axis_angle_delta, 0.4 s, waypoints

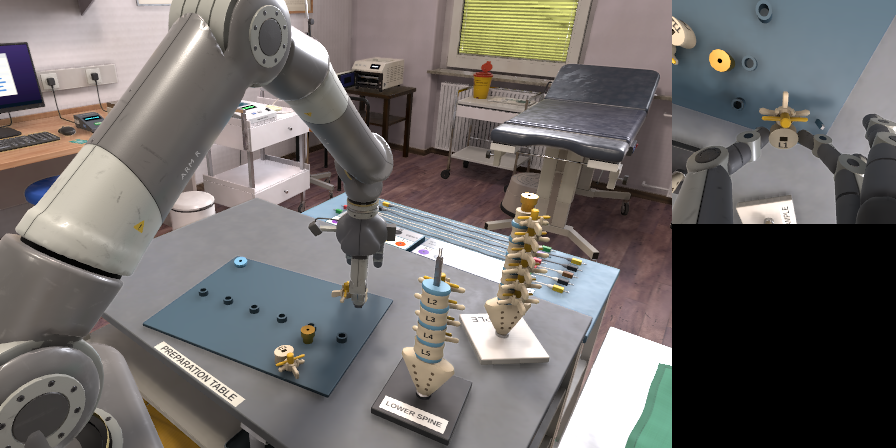R 631 236 862, 3 3 -100, 68 73 4, 34, tips 0 -31 176, 30 107 170, 0 27 178, -30 106 171. Base. Camera 111 -409 1405, 52 74 -43, 82 -57 1

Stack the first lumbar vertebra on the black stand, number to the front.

position: -0.6 -2.5 8.7; rotation: -0.01 0.00 -1.00 24.0; gripper: 2.0; thumb: 0.0 1.1 -0.3; index: 0.0 -1.0 0.5; middle: 0.0 -1.8 -0.6; ring: 0.0 -0.7 0.3
base: 0.0 0.0 0.0
